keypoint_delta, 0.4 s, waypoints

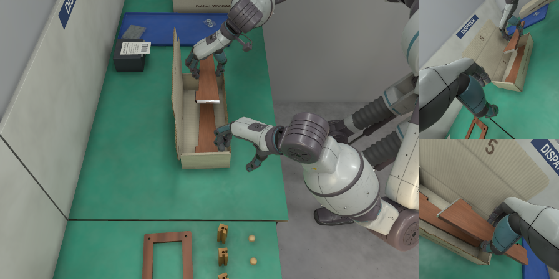R -10 857 926, -1 100 8, -100 0 -6, 52, tips 22 22 153, 30 96 154, 5 95 155. L 73 784 530, -24 97 0, 71 18 -68, 69, tips 21 -13 153, 30 -103 155, 6 -103 154. Base. Camera 1790, 0 80 59, 100 0 0

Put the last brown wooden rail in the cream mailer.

R495514352486501499516501502t502527494i499481497m501488497 L500500500497499503504500497t500501500i500501499m500500500 B500500500
